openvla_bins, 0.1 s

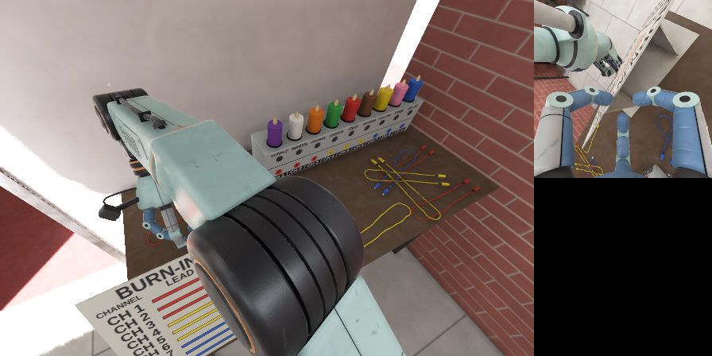R -172 122 448, 24 91 35, -38 -24 89, 31, tips 0 -24 133, 20 12 133, -20 12 133. Base. Head 30 51. Camera 714, 0 -63 -78

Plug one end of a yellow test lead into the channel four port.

131 127 125 128 129 129 54 128 129 128 128 128 128 128 128 128 128 128 128 128 128
